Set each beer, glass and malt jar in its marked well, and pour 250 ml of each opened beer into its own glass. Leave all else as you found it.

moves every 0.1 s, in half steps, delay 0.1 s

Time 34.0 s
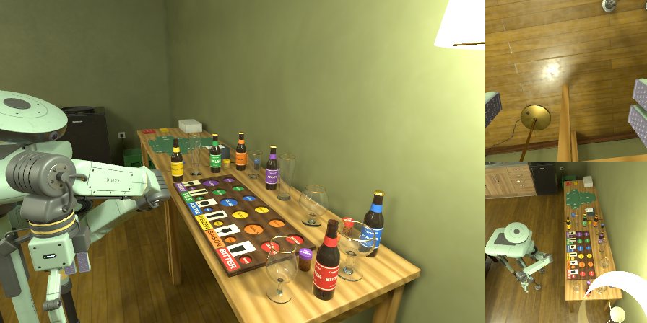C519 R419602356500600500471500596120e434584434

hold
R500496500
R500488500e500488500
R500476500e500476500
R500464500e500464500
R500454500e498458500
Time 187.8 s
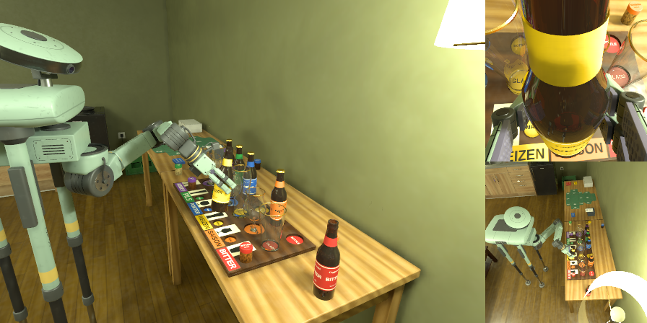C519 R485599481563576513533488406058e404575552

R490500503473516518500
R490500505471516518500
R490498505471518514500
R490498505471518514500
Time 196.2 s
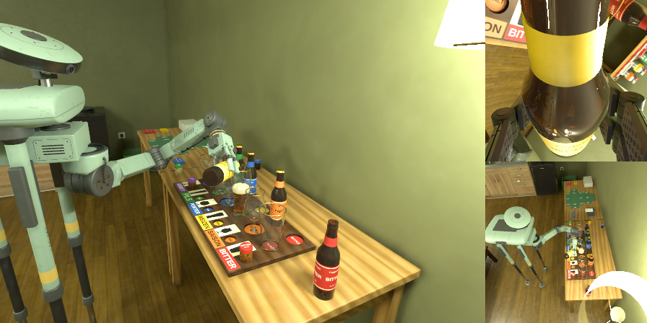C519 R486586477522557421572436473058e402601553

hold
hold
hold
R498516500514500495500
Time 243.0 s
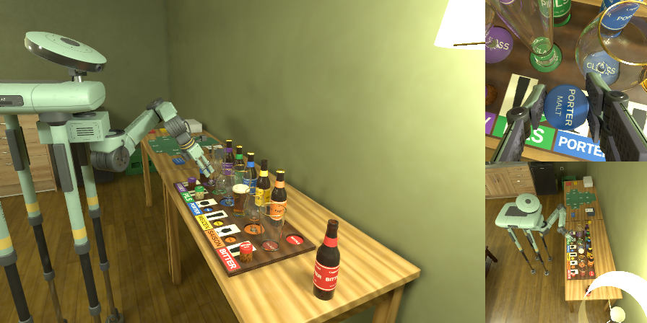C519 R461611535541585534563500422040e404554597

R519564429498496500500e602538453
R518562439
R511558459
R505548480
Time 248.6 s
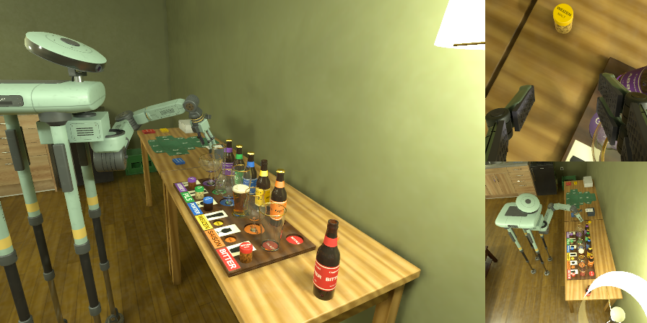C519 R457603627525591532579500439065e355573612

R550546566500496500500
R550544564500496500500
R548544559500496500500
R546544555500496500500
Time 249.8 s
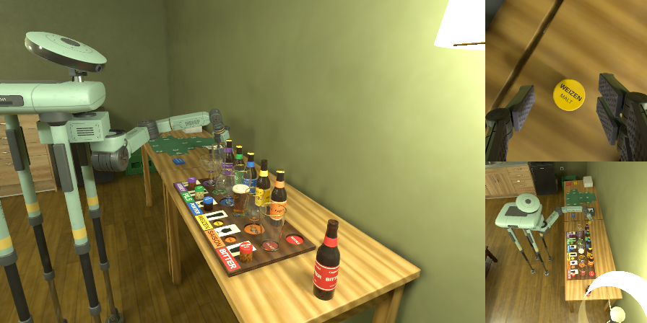C519 R476622654521593531583500444065e377581614

hold
hold
hold
R502500498
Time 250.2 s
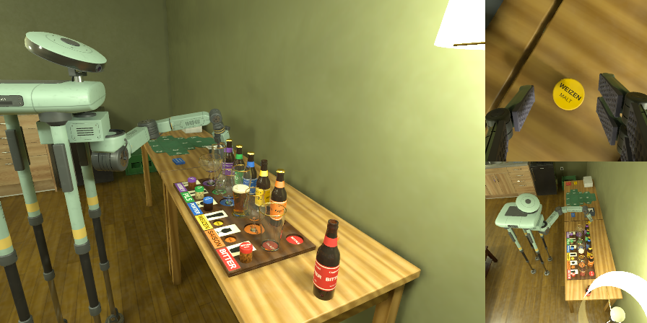C519 R476622654521593531583500444065e376581614

hold
hold
hold
R502516502
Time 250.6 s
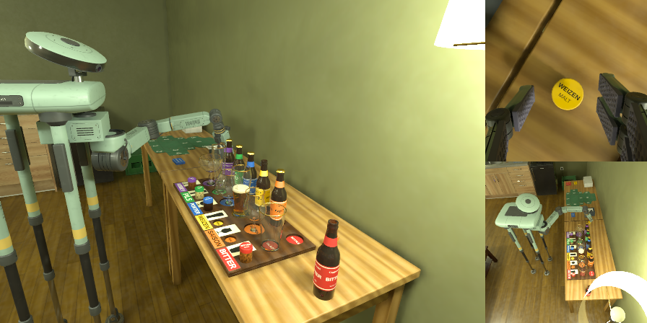C519 R476622654521593531583500444065e377581614

R504534502500500500497
R506548504
R506548504500500500496
R504540504
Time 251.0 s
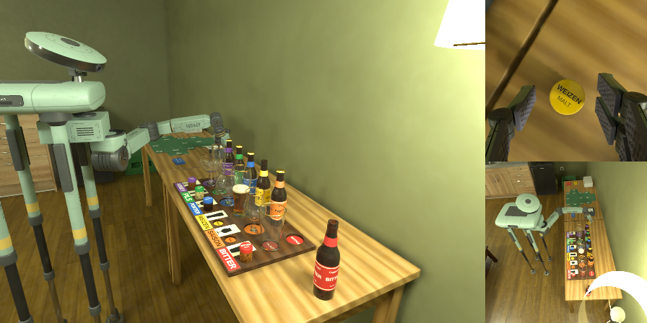C519 R477629654521593531583500444061e377585614

R502534502
R502518502
hold
hold
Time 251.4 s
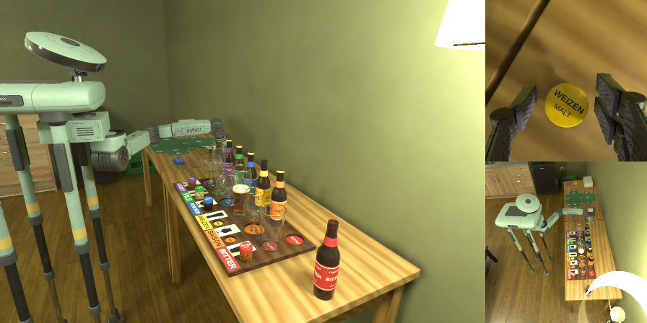C519 R478635655521593531583500444060e377587614

R500500500500500500468
hold
hold
hold
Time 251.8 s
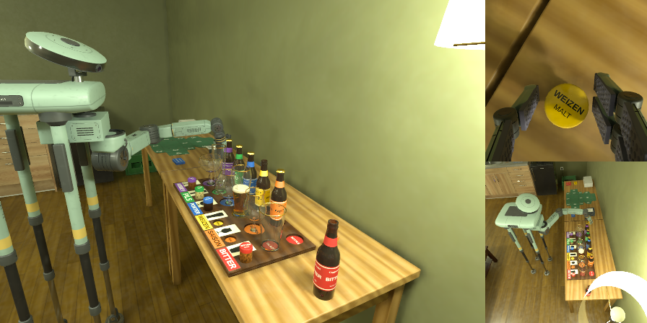C519 R478635655521593531583500444049e377587614

hold
hold
hold
hold
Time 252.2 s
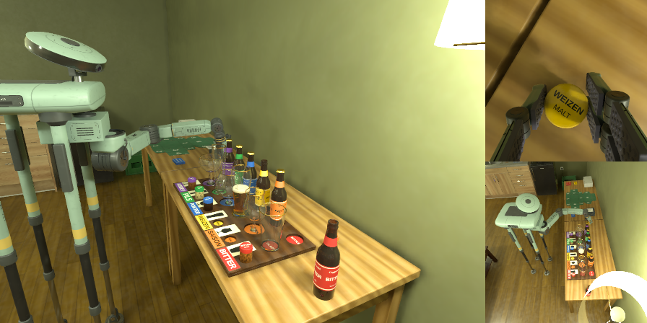C519 R478635655521593531583500444040e377587614

hold
hold
R500494500
R500488500
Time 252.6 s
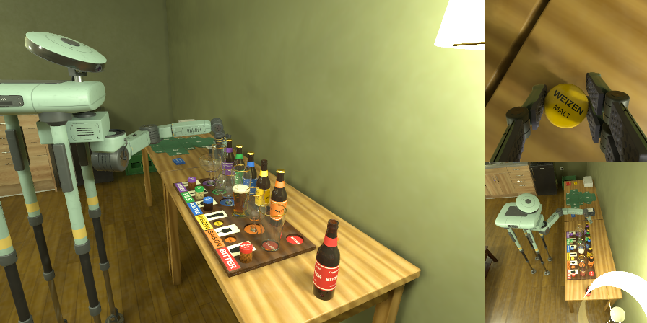C519 R478635655521593531583500444040e377587614

R500476500
R500470500
R500468500
R500474500
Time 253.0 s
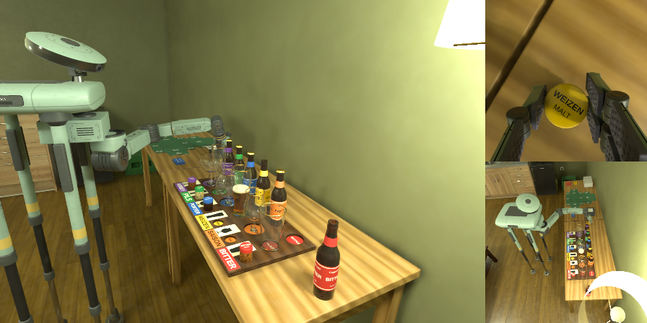C519 R478630655521593531583500444040e378584614

R500484500
hold
hold
hold
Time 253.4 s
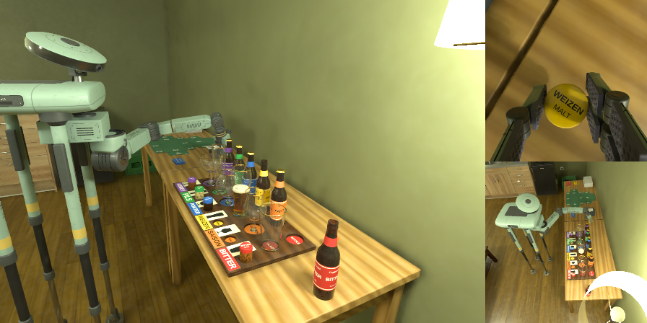C519 R478628655521593531583500444040e378583614

hold
hold
R498500500
hold
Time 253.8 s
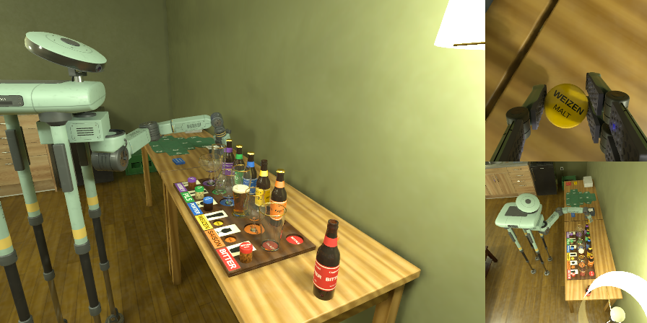C519 R478628655521593531583500444040e378583614

hold
R500500502
hold
R498498498
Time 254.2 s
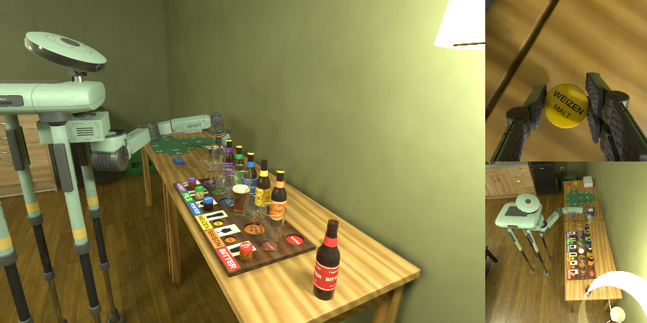C519 R477628655521593531583500444040e378584614

R493484483500502500500
R484468467500504500500
R476450448500506500500e470482502
R470440438500506502500
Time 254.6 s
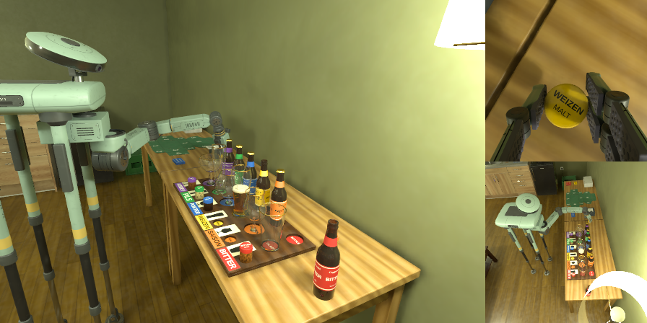C519 R474622649522593531582500442040e373581614

R465430427500508502500
R463426423500508502500
R462422419498510500500
R462422419498510500500
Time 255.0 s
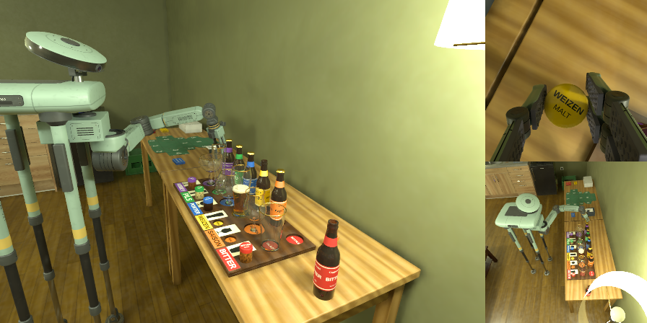C519 R468609636523592531579501438040e365574613

R460424419498508502500
R462424417498508502500
R464430413498508502500
R464436411500508502500
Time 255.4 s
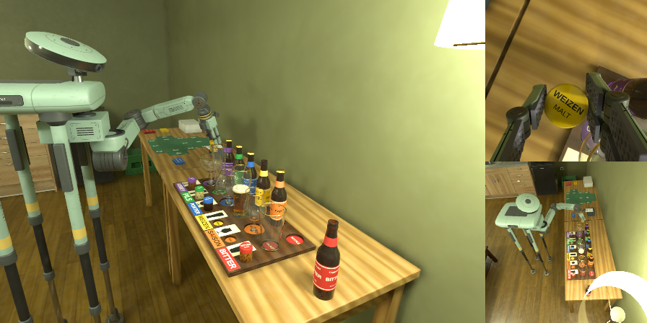C519 R460594619525593528574500433040e359566611

R465444403500510500500
R467452399498510500500e493476491
R471468394498510502500
R478480388498510502500
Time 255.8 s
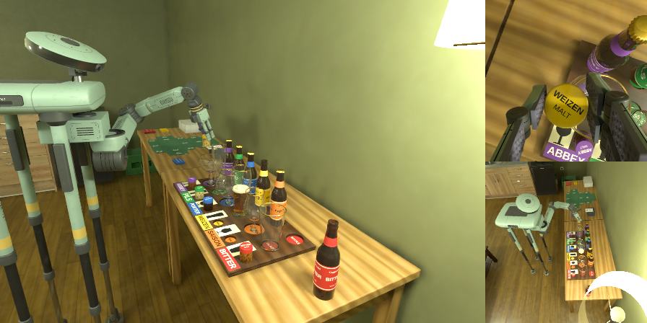C519 R453583599527592527570500429040e357560609

R484492383498508502500
R488496381498508500500
R498500384498510500500
R506500380498510500500
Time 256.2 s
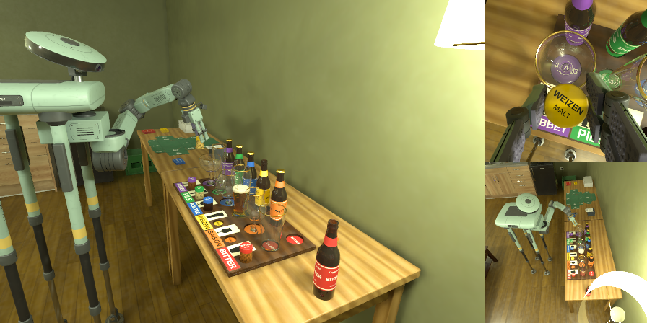C519 R449581575529592525565501424040e362554607

R514502385498508502500
R520506383498508502500e576458473
R526518388498510500500e596482479
R531530394500510500500e608498479
